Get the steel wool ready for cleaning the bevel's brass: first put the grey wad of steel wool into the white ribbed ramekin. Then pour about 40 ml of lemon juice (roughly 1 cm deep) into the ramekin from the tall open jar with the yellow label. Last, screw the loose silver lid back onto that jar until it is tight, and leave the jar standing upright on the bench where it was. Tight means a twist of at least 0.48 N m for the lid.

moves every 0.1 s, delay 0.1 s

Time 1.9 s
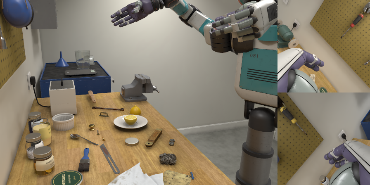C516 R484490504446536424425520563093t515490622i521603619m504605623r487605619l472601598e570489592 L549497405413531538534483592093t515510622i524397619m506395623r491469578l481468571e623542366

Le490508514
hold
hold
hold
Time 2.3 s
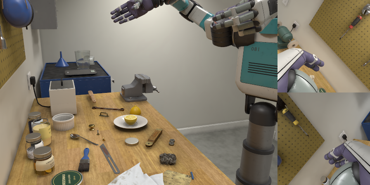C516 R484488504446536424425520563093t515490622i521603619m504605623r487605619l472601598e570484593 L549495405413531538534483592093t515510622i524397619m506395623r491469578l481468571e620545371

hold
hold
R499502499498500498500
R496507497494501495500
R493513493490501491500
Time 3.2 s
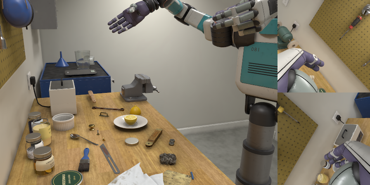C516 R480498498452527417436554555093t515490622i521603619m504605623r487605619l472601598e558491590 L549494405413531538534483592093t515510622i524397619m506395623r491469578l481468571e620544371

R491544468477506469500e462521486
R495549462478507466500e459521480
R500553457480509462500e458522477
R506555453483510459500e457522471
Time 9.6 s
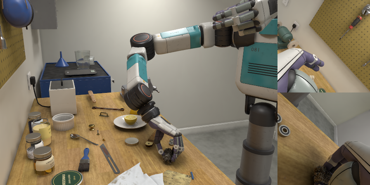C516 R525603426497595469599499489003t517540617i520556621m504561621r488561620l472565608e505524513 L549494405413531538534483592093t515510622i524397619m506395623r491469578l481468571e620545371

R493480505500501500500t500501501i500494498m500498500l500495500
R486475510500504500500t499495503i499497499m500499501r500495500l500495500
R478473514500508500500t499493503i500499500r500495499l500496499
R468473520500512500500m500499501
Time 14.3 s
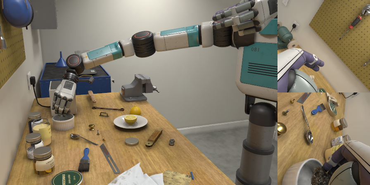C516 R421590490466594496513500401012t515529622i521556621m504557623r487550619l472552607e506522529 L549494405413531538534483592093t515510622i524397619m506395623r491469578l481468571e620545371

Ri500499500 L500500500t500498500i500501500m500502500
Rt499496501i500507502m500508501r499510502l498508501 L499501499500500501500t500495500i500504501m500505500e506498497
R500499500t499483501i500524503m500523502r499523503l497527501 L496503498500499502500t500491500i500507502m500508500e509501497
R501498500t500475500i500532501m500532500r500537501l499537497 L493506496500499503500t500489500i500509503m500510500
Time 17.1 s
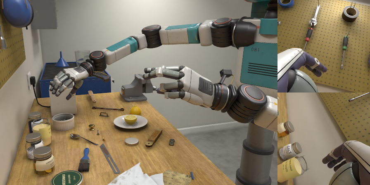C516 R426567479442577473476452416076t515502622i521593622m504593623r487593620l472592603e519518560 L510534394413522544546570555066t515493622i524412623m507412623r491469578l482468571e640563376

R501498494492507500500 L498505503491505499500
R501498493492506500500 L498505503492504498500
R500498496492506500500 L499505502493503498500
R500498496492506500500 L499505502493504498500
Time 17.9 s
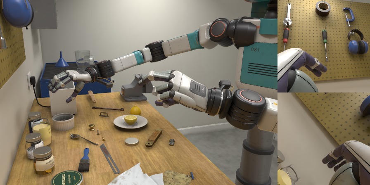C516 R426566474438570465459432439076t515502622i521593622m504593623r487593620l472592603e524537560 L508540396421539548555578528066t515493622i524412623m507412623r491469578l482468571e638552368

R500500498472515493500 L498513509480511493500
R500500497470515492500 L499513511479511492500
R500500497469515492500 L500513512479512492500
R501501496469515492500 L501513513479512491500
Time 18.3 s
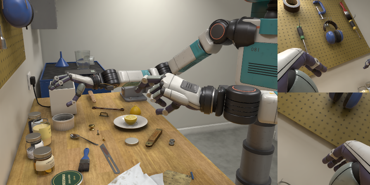C516 R426566472435558451439421488076t515502622i521593622m504593623r487593620l472592603e539571543 L508548401435562544565575490066t515493622i524412623m507412623r491469578l482468571e632531360

R501502495470515492500 L502512514479511491500
R501502494471515491500 L503512516480510491500e481454500
R501503493472515489500 L503513516480510490500e477456505
R501503491472516487500e512507456 L504514518479511490500e475452510
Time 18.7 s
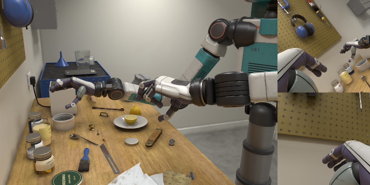C516 R426567470430544444432433531076t515502622i521593622m504593623r487593620l472592603e548584521 L509553406449579533569561461066t515493622i524412623m507412623r491469578l482468571e626515359

R500504489473516486500e517497418 L505514519479510490500e473450515
R499504490474516486500e519489401 L506514522479509490500
R502510483475515484500e511483427 L507514519480509490500
R497510486480513486500e499484460 L507513518481508491500
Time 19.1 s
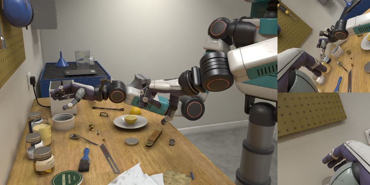C516 R426570467425536444434469568076t515502622i521593622m504593623r487593620l472592603e556584488 L512561414465593511568533435066t515493622i524412623m507412623r491469578l482468571e614494366

R493514490485510489500e493487479 L506512520482507491500
R491515490490506493500e491492493 L505509516486506493500
R490514490495503497500e489495501 L505506510490504495500
R493510493e491498505 L503504505494502497500
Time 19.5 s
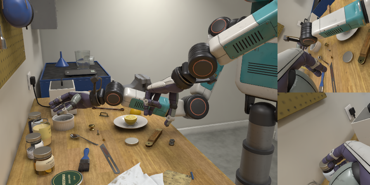C516 R423576461423536447443498582076t515502622i521593622m504593623r487593620l472592603e554578477 L515566420477597489563506423066t515493622i524412623m507412623r491469578l482468571e603477380

R496505497500500499500e495500506 L501501504497501499500
R498502500e497501505
L501500501
hold
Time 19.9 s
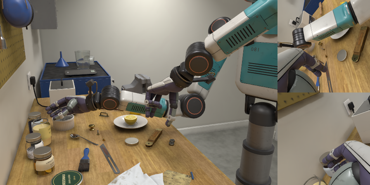C516 R421579460423536447444500583076t515502622i521593622m504593623r487593620l472592603e551578479 L516567421479597484562500421066t515493622i524412623m507412623r491469578l482468571e600474384

hold
hold
hold
R500501499
R498504499e497501505
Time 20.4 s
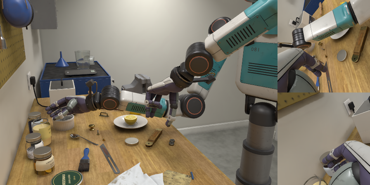C516 R421579459423536447443500582076t515502622i521593622m504593623r487593620l472592603e551578479 L516568422479597484562500421066t515493622i524412623m507412623r491469578l482468571e600474384

R496508497e494501510
R493512496e491499511
R491515494e489497509
R491515494e488497508
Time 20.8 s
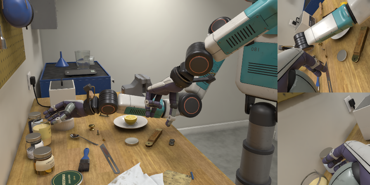C516 R418584458423536447443500582076t515502622i521593622m504593623r487593620l472592603e549578482 L516567422479597484562500421066t515493622i524412623m507412623r491469578l482468571e600474384

R492514494e489496508
R493512495e488495508
R493511495e489495506
R493510496e490495503
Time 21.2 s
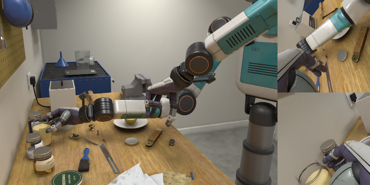C516 R415590455423536447443500583076t515502622i521593622m504593623r487593620l472592603e543576486 L516567422479597484562500421066t515493622i524412623m507412623r491469578l482468571e600474384

R494509496e492494500
R496508496e494494498
R497505498e495496499
R498503500
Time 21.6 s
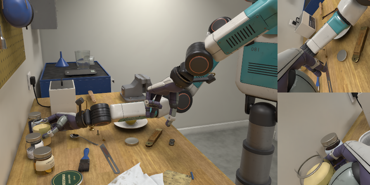C516 R412594453423536447443500582076t515502622i521593622m504593623r487593620l472592603e540574486 L516567422479597484562500421066t515493622i524412623m507412623r491469578l482468571e600474384

hold
hold
hold
Rt500503500i500490501m500496500r500497500l500497501
Rt500505500i500488501m500495500r500496500l500496502
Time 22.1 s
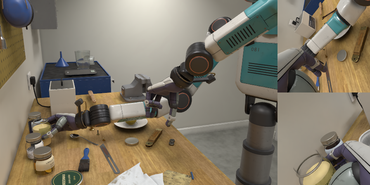C516 R412595453423536447443500582074t515503622i521591622m504593623r487592620l472592603e539573486 L516568422479597484562500421066t515493622i524412623m507412623r491469578l482468571e600474384

Rm500495500r500496500
Rt500504500i500493500m500495500r500496500
Rt500503500i500499500m500495500r500496500l500497501
Rm500495500r500496500l500496501
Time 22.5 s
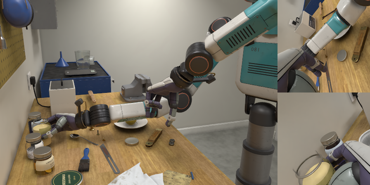C516 R412595453423536447443500582062t515507622i521581623m504587623r487588620l472588605e539573486 L516568422479597484562500421066t515493622i524412623m507412623r491469578l482468571e600474384

Rt500498500m500495500r500496500l500496501
Rm500495500r500496500l500496501
Rm500495500r500495500l500499500
Rm500495500r500495500
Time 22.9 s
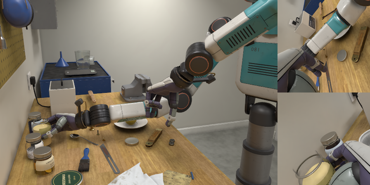C516 R412595453423536447443500582060t515506622i521582623m504581623r487582620l472583606e539573486 L516568422479597484562500421066t515493622i524412623m507412623r491469578l482468571e600474384

Rt500509500i500495500m500498500r500494500l500498501
Rt502529496i500485499m500494499r500495500l500494501
Rt503545488i499476497m500489497
Rt504547484i499475495m500486496r500492499
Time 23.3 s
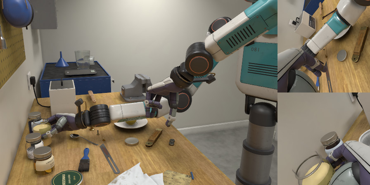C516 R412595453423536447443500582054t515510623i521579623m504579623r487579620l472579607e539573486 L516568422479597484562500421066t515493622i524412623m507412623r491469578l482468571e600474384

Rt504548482i499470494m500482495
Rm500481495r501491498l501496501
R500498500499501501500m501481495
R500495500
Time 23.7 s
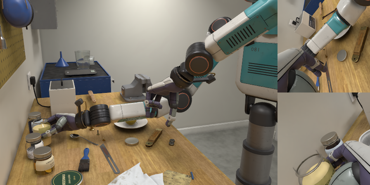C516 R412594453423536448444500583053t517511623i520580623m503579623r487578619l473575608e539573486 L516568422479597484562500421066t515493622i524412623m507412623r491469578l482468571e600474384

R501490500
R503483502
R505478505t501547481e503506511
R508474508e500508521
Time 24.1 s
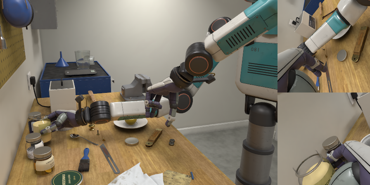C516 R413590454422535448444500583053t517511623i520580623m504579623r487578619l473574608e540574486 L516568422479597484562500421066t515493622i524412623m507412623r491469578l482468571e600474384

R509474514501501500500e502508523
R510476520502502500500e504509520
R510477527504502500500
R509479533505503499500e507508515
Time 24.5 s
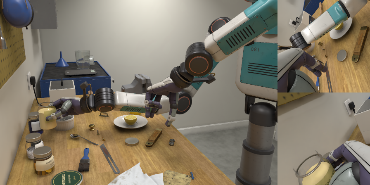C516 R416579461421537450446498584053t516511623i520579623m504579623r487578619l473574608e541577495 L516568422479597484562500421066t515493622i524412623m507412623r491469578l482468571e600474384

R508482537504504499500e507506514
R508484539504504499500
R507486540505504500500
R507489540506505500500
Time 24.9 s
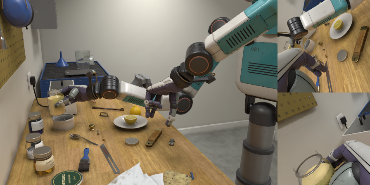C516 R420572478419541458451493587053t516511623i520579623m504579623r487578619l473574608e544581502 L516568422479597484562500421066t515493622i524412623m507412623r491469578l482468571e600474384

R507492539506505499500t501547481r501492499
R507493539505504499500
R507495535504504499500e504503522
R506495529504503500500
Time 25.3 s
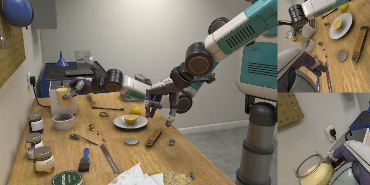C516 R423569497417546468457486589053t515511623i520579623m504579623r487579619l473574608e546583514 L516568422479597484562500421066t515493622i524412623m507412623r491469578l482468571e600474384

R504497520503502500500
R503498511
R502498505500501500500
hold
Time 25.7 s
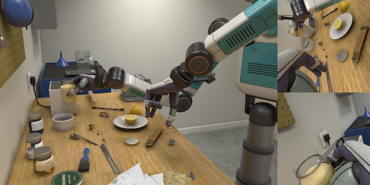C516 R424569503417547470459483590053t515511623i520579623m504579623r487579619l473574608e547583517 L516568422479597484562500421066t515493622i524412623m507412623r491469578l482468571e600474384

hold
hold
R501501499501500499500
R502503499503500497500
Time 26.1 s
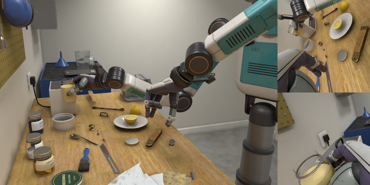C516 R424569503417547471459483590053t515511623i520579623m504579623r487579619l473574608e547583517 L516568422479597484562500421066t515493622i524412623m507412623r491469578l482468571e600474384

R504507499506500494500
R506511499510501492500
R506514499513501490500
R506516499514500489500
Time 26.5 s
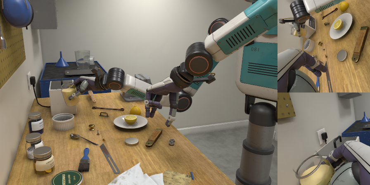C516 R426574503422558478458477588053t515511623i520579623m504579623r487579619l473574608e547583517 L516568422479597484562500421066t515493622i524412623m507412623r491469578l482468571e600474384

R504516501515500489500e494496505
R503515502516500490500
R502513502516500491500
R502512501516500491500t506552477i500466492m501478495r500493499l500498500
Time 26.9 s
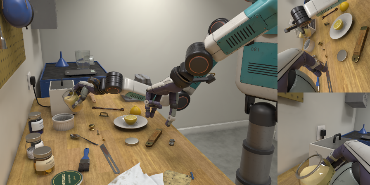C516 R428582504433574494453464581053t515511623i520579623m504579623r487579619l473574608e545582519 L515568422479597484562500421066t515493622i524412623m507412623r491469578l482468571e600474384

R501509500515500491500l500495500
R501507500514500492500
R501504501513500493500
R501502500512500493500
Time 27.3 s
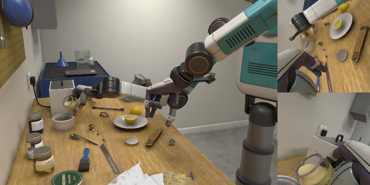C516 R429587505443581511448453571053t517511623i522579623m505579624r487578619l473569608e542580518 L515568422479597484562500421066t515493622i524412623m507412623r491469578l482468571e600474384

R501501500511500493500t503554476i498465492m500478494l500498500
R501501500511500494500
R501500501509500495500
R501500501507500496500
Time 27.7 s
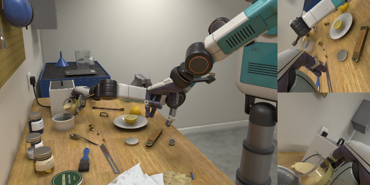C516 R429588505451583526443447563053t518511623i520579623m504578623r487577619l473568608e539578517 L515568422479597484562500421066t515493622i524412623m507412623r491469578l482468571e600474384

R501499500505500497500
R501498500503500498500
hold
R501498500501500499500
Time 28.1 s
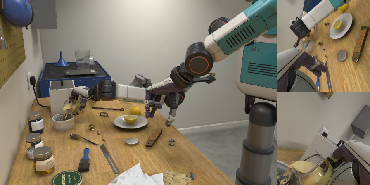C516 R429588506455583531441446559053t518511624i520579623m503578623r487577619l472568608e538577516 L515568422479597484562500421066t515493622i524412623m507412623r491469578l482468571e600474384

hold
R500498499501500500500
R500498500502500499500
R501498500502500499500
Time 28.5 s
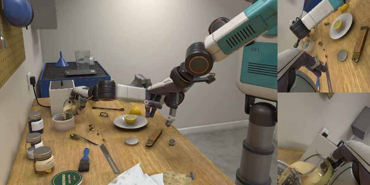C516 R429588506456583533440445558053t518511624i520579623m503578623r487577619l472568608e537577516 L516568422479597484562500421066t515493622i524412623m507412623r491469578l482468571e600474384

R501498500
R501498499501500499500
R500498499502500499500e497498503
Re497498503
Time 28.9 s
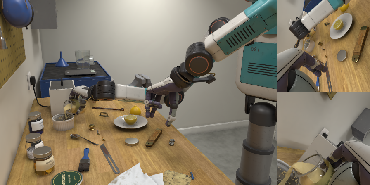C516 R429588506457583535439444557053t518511624i520579623m503578623r487577619l472568608e536576516 L516568422479597484562500421066t515493622i524412623m507412623r491469578l482468571e600474384

R500498501501500499500
R501498500501500499500
R501498499502500499500
R501498499
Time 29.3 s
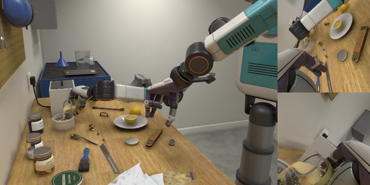C516 R429588506458583537439444556053t518511624i520579623m503578623r487577619l472568608e536576516 L516567422479597484562500421066t515493622i524412623m507412623r491469578l482468571e600474384

R500497500498500501500
R500496499495500503500
R500494498490500506500 L500500502
R500493498485500509500 L498502504501500499500
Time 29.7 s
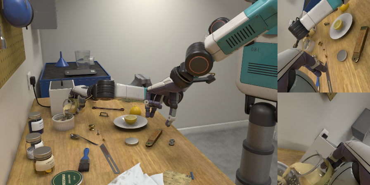C516 R429586505454584530441446560053t518511624i520579623m503578623r487577619l472568608e537576516 L515568422479597484562500421066t515493622i524412623m507412623r491469578l482468571e600474384

R500491499482500510500 L494506510502499498500
R500489499480500511500 L489509516502499497500
R500487499479500512500 L486513522503498497500
R500486500479500512500 L484515525504497496500
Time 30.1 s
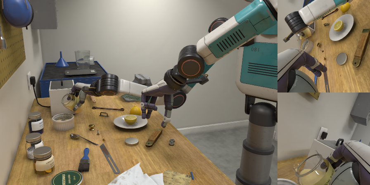C516 R428582503440580505449457575053t518511624i520579623m503578623r487577619l472568608e541579517 L511572429484598487563500422066t515493622i524412623m507412623r491469578l482468571e593478389

R500485500479500512500 L484515526504498496500e480523513
R501487500480500512500 L483515526504498496500e483529509
R501490500480500512500e511506502 L483516525504497496500e483530510
R501494501480500512500e512507501 L483516525504497496500e484531512
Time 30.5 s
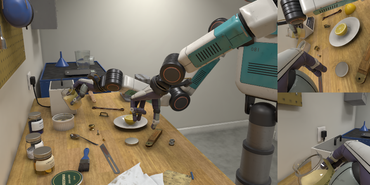C516 R427577502426565482456474586053t518511624i520579623m503578623r487577619l472568608e546582517 L504579440491599493566500425066t515493622i524412623m507412623r491469578l482468571e585490394

R501499502480501511500r501494499l500497500e514508498 L483515526504497496500e485533513
R501503501481500511500e508505498 L484515525503497496500e487534515
R501504499483500510500 L485514522503498497500e490531515
R501504499485500508500 L487512519503498498500e492528514
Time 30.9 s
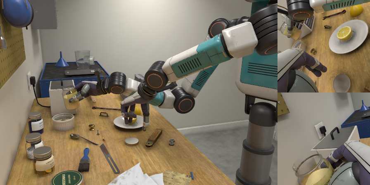C516 R427577502417544466459493591053t518511624i519579623m503578623r487577619l472567608e552586517 L496586451498600498569500428066t515493622i524412623m507412623r491469578l482468571e579505401

R501503499490500505500 L492508513502499498500e496520510
R500500499495500503500 L496503506501499499500e497511506
L499501502
hold
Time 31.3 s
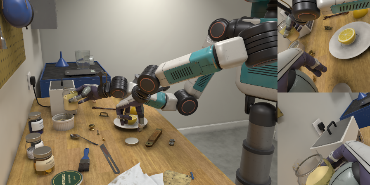C516 R427578501415536462459500591053t518511624i519579623m503578623r487577619l472567608e554587515 L494589455500600500570500429066t515493622i524412623m507412623r491469578l482468571e578511404

hold
hold
hold
hold
